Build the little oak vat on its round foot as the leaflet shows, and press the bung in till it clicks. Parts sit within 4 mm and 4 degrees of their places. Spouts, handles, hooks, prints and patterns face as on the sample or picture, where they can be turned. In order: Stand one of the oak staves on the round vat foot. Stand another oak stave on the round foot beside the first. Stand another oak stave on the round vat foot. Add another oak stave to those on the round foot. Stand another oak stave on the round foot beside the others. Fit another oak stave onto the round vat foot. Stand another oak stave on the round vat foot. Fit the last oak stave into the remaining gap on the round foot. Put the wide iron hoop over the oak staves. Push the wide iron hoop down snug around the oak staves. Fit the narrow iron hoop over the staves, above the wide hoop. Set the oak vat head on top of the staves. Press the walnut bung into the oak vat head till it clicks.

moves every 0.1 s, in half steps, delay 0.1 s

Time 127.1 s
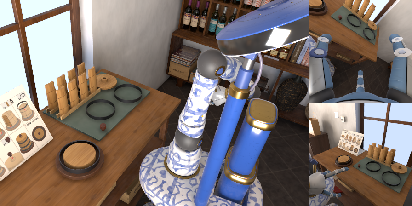C538 R571695517423548543546495589143t500418647i571541647m429541647e563617457

hold
R500496500
R500486500e500486500
R500472500e502470501
R500460500e500460500
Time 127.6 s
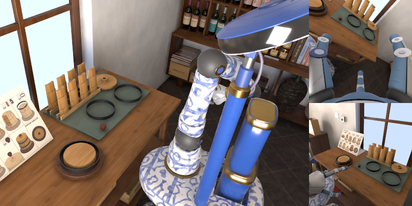C538 R571693517423548543546495589143t500418647i571541647m429541647e562616456

R500450500e495458496
R500446500e496458494
R500454500e499458497
R500460500e502458501
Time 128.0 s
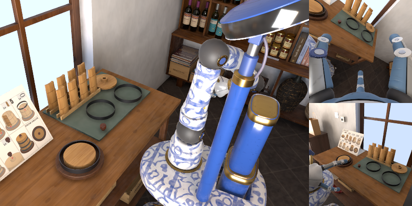C538 R571683517423548543546495589143t500418647i571541647m429541647e562608455

R500462500e501458503
R499458502e500458500
R499458502e500458500
R500458500e500458500
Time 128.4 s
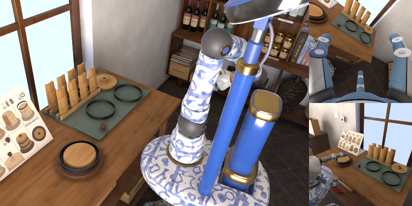C538 R571673517423548543546495589143t500418647i571541647m429541647e562598456

R500458500e500458500
R500458500e500458500
R500464500e503460503
R500474500e505460508
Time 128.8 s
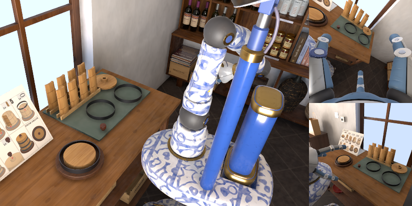C538 R571664517423548543546495589143t500418647i571541647m429541647e562589455

R500486500e504474508
hold
hold
hold
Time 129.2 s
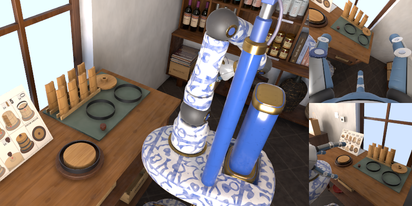C538 R571662517423548543546495589143t500418647i571541647m429541647e563584457

hold
B500499499
B500492496
B499482491
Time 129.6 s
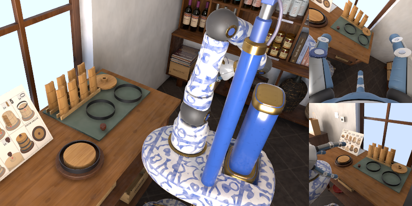C538 R571661517423548543546495589143t500418647i571541647m429541647e563584457

B498472486
B497464482
B497458479
B496456478
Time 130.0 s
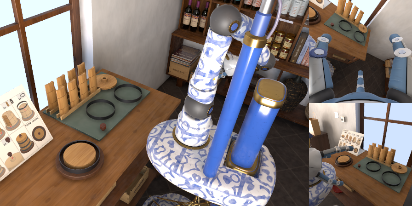C538 R580661529425548546550495586143t500418647i571541647m429541647e567584467

B496458479
B497464482
B498471485
B499480490
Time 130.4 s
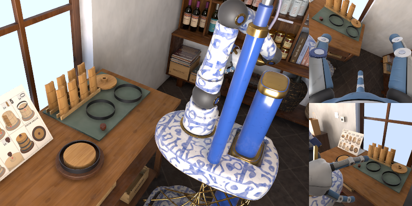C538 R593662544428548551555495583143t500418647i571541647m429541647e576584484

hold
hold
hold
hold
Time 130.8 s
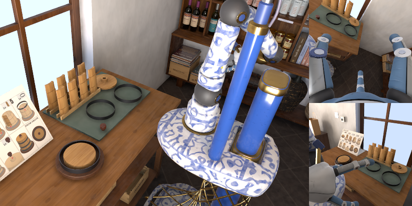C538 R595661547429548552556495583143t500418647i571541647m429541647e579584488

hold
hold
hold
hold
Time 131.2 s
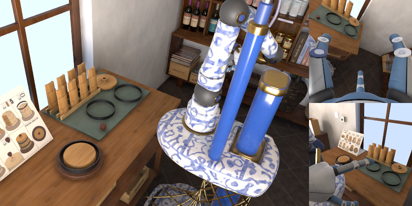C538 R595661547429548552556495582143t500418647i571541647m429541647e579584488

hold
R499500502498500499500
R495504507494500500500
R490506516490500498500
R485510524484500498500
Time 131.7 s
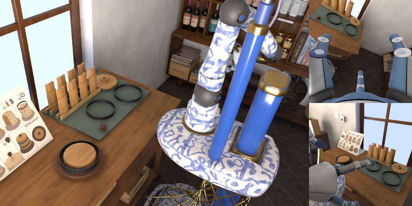C538 R594662548429550550556497583143t500418647i571541647m429541647e579584488

R480512531480500497500
R472516541474500495500
R463516548471502492500
R452514555472506490500
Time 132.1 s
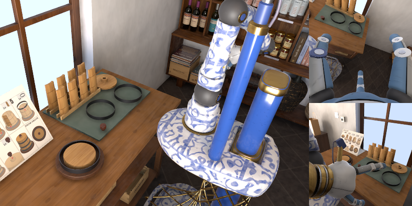C538 R589666556431560540556510582143t500418647i571541647m429541647e578584489

R443512558472508490500e495500490
R431512560471510487500e500500494
R421512559472510483500e498500499
R409512556473510482500e498500506
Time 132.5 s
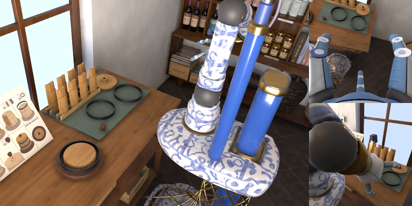C538 R576669568439574528562522575143t500418647i571541647m429541647e577584489

R396512552476510478500e498500512
R388510544481510476500e494500517
R377508538487510476500e491500520
R363506531494512476500e487500525
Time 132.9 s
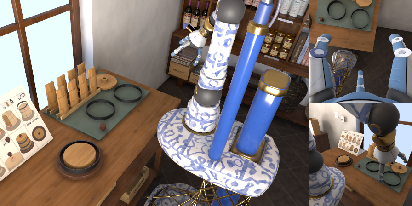C538 R553672578454587518571523567143t500418647i571541647m429541647e577584492

R358502523501512481500e482500521
R352498514509512486500
R352494503516512491500
R350490492520510497500
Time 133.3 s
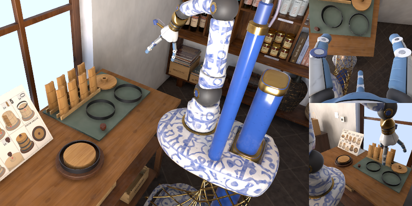C538 R523673582469592523579512560143t500418647i571541647m429541647e573584498

R346486478524508504500
R341482463523504513500e466504500
R337476445522500523500e464504493
R329472425519496528500
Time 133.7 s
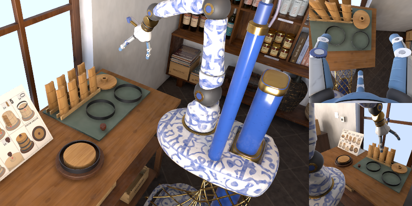C538 R491670577467587538582506557143t500418647i571541647m429541647e566585500

R338470407512492530500
R359472397505488532500
R372472390501486532500
R389474385498484529500
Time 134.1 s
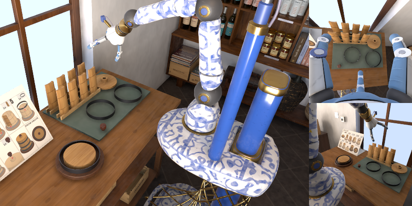C538 R461664560450575542577517562143t500418647i571541647m429541647e559586498

R409478388495484526500
R428482395494484523500
R444486409494486517500
R460490430493488512500
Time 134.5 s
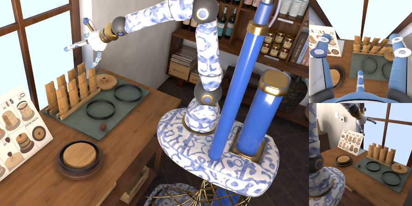C538 R438658532431564532564534569143t500418647i571541647m429541647e555587494

R474492450495492509500
R487496472496496505500
R495498490499498502500
hold
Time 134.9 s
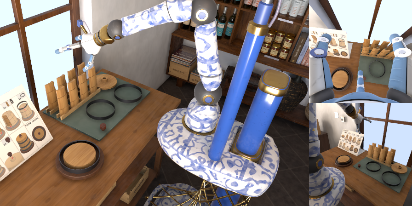C538 R433657523426562527559539571143t500418647i571541647m429541647e553587493

hold
hold
B501500500
B506500500
B515500500
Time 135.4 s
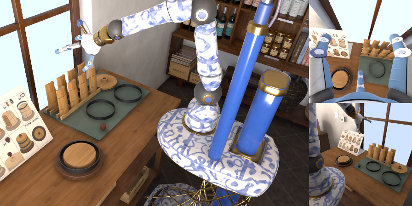C538 R433657523426562527558539571143t500418647i571541647m429541647e553587493

R497502501 B525501499
B533501499
B537501499
B537501499
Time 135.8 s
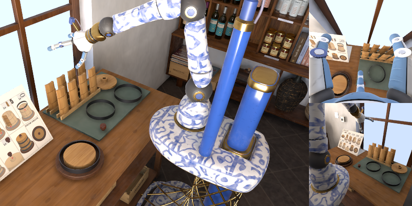C538 R424657528426562527558539571143t500418647i571541647m429541647e544587497

B534501499
B528500499
B519500499
B509500499
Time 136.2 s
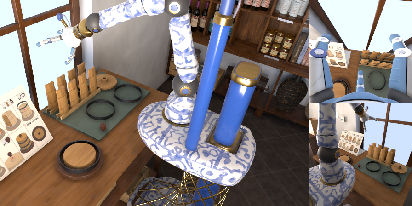C538 R410657535426562527559539571143t500418647i571541647m429541647e531587504

hold
hold
hold
hold
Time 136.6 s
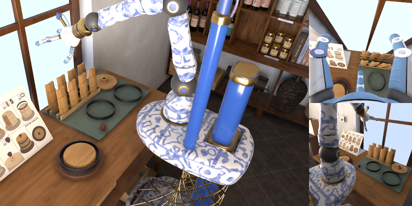C538 R409657536426562527559539571143t500418647i571541647m429541647e529587505

hold
hold
R499506502501494496500t500504500i496498500m504498500
R499514504505488493500t500510500i491495500m509495500
R500522506508480490500t500512500i490494500m510494500
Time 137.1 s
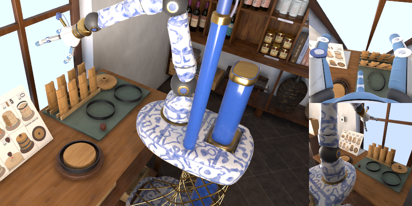C538 R409658536426562526558538572143t500419647i570540647m430540647e529587505

R499528504509472486500t500510500i491495500m509495500
R498532506510468484500t500507500i491495500m509495500
R497534508512466485500t500506500i491495500m509495500
R497538508512464483500t500505500i491495500m509495500
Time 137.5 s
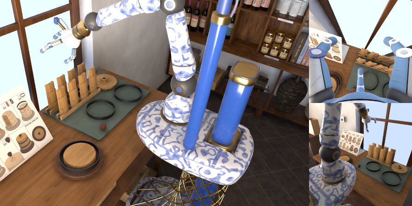C538 R409663537428568517547528584120t500432647i558534647m442534647e527588512

R495536507511464483500t500506500i491495500m509495500
R495536507511464483500t500507500i491494500m509494500
R498536506512464483500t500508500i491494500m509494500
R498536506512464483500t500508500i490494500m510494500
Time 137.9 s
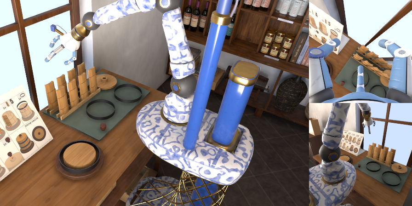C538 R408672538434575505525516596098t500439647i548528647m452528647e523592524

R498536506511464483500t500508500i490494500m510495500
R495536507511466483500t500508500i490494500m510494500
R495538507512466483500t500508500i489494500m511494500
R496536505511466483500t500510500i489494500m511494500
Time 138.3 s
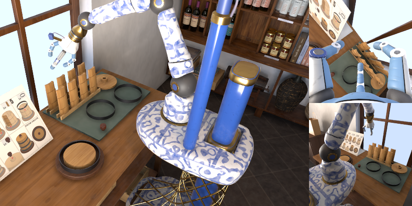C538 R408680539445583496500505600075t500449647i537521647m463521647e518597533

R498536506511466483500t500512500i495497500m505497500
R498538506512466483500t500512500i495497500m505497500e469538533
R496538505512464483500t500512500e466540528
R495536507512464483500t500509497i486492495m514492495
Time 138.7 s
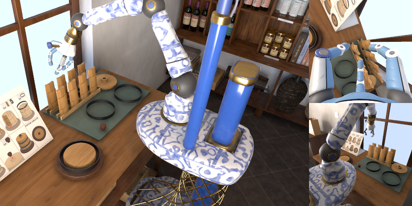C538 R408688540457590491474498597052t500462647i528516647m472516647e511605540

R494536504512466483500t500502500i499500500m501499500
R496536505511466483500t500502500i501501500m499501500
R497536503511466483500
R496536505512466483500
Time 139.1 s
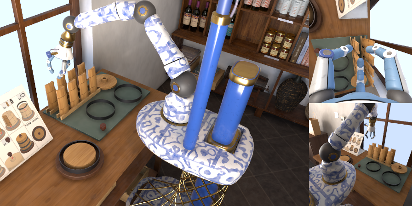C538 R407696541472595489449495586040t500469646i522513646m478513646e503613544

R496536505512466483500
R497536503512466483500
R495536502512466483500
R496538505512468485500
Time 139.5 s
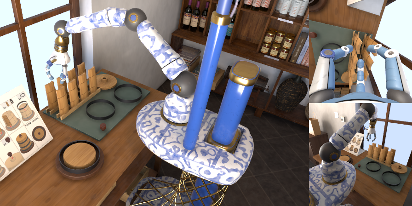C538 R407704542487599493428496569043t500471647i525514646m475515646e494622543

R495538507512470485500
R493540512509476488500
R493538514505484491500
R495524513503492497500
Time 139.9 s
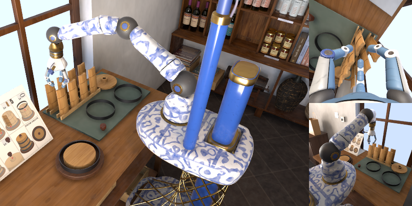C538 R406713544499600498414500551043t500471647i525514646m475515646e486631541

R498510506
R499502502
hold
hold
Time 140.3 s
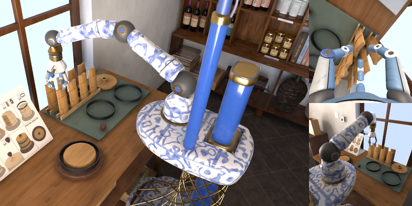C538 R405716546500600500412500548043t500471647i525514646m475515646e484635540

hold
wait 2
R502506501t500505500i496498500m504497500
R503512503498502499500
R503522503t500505500i496498500
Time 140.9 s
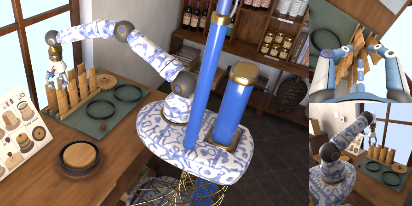C538 R405717546500600500412500548042t500471647i525514646m475514647e484635540

R502530501t500505500i496498500m504498500
R503530499t500505500i496498500m504498500
R503524499t500505500i496497500m504498500
R502514501t500505500i496497500m504498500
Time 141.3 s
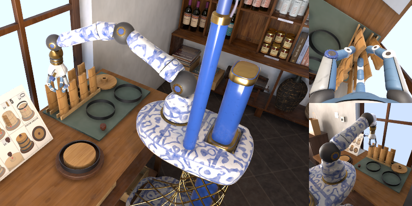C538 R406722546500600499413501549031t500477647i520512647m479512647e484637541

R502506501t500505500i496497500m504498500
Rt500505500i496498500m504498500
R501500498t500500499i496498500m504497500
Rt500499500i495497500m504497500
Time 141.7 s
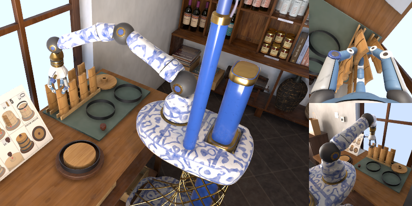C538 R406724546500600499413501549020t500483647i516509647m484510647e484638542

Ri495497500m505496500
Ri495497500m505497500
Ri495496500m505496500
Ri495496499m505496499
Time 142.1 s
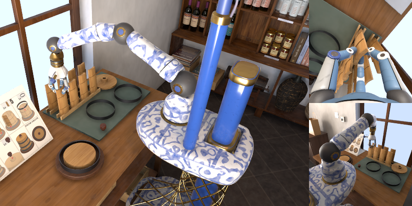C538 R406724546500600499413501549015t500481647i511507647m488508647e484637541

Ri495496499m506496499
R502496501t500503499i498498499m502498499
R502480501t500516492i483489487m517490487e505496508
R500462500t500529483i469482471m530482471e508488503
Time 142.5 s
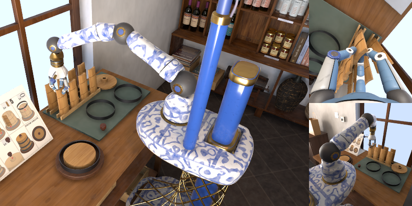C538 R406724546500600499413501549009t500481647i507505647m493505647e484637542

R503442497500504500500t500536475i462478457m537478458
R510434491500508500500i463478459m536478460
R527450478498522499500
R543470464498536499500t500533476
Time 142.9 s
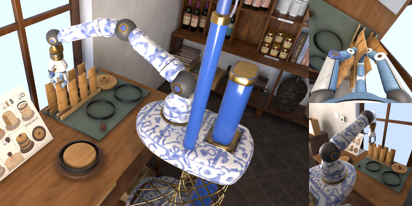C538 R407715546500600499414501550003t500484646i505504645m496504645e486632541

R561486450500552500500
R575496440499562497500
R582500434499568497500e548430473
R582502432498570499500t500533477
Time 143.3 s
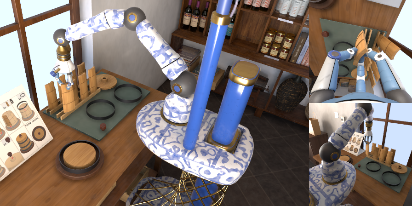C538 R419710535500600499438501578003t500484646i505504645m496504645e495617538

R582500432498570499500i464478460
R580500431496570499500
R568500429496568499500
R556500427498568499500
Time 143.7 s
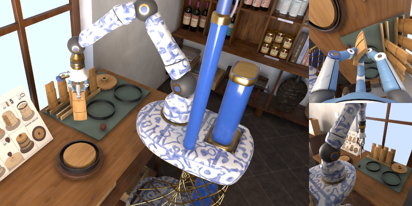C538 R437710521499600498486501599003t500484646i505504645m496504645e506603528

R533500421498570499500m535478461
R512502415498570499500
R487502412498568499500e480502456
R469502410498568499500
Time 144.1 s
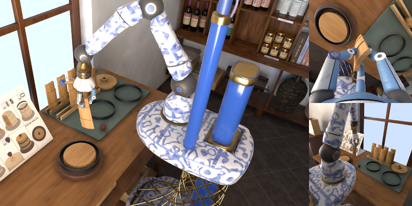C538 R446711504498600498537502593002t500485646i505504645m496504645e509597516

R458504406498570499500
R456504405498568499500
R459502415499562502500e471520428
R465502428499556502500e484516405
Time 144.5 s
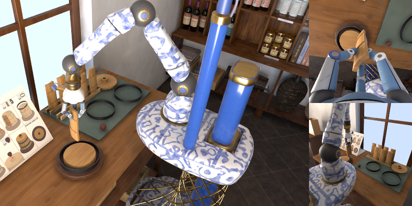C538 R438712483498600499578502563002t500485646i505504645m496504645e501601505

R471502434499546502500e494518389
R473502441499532502500e500522396
R479502458501518503500e502520424
R488500481e502510460
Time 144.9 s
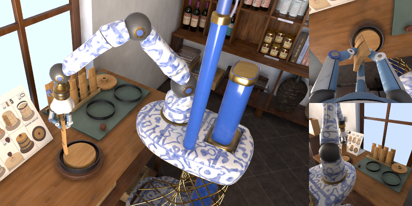C538 R431713468498600499595502532002t500485646i505504645m496504645e499605483

R496500494e502504482
Re503502491
hold
hold
